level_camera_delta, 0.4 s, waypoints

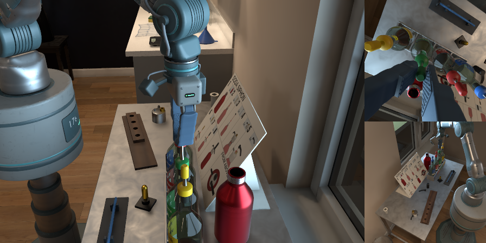R -6 371 585, -1 100 2, -26 -2 97, 14. Base. Camera 707, -1 50 87, 100 1 0

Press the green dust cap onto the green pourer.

R499523501500500500486 B500500500
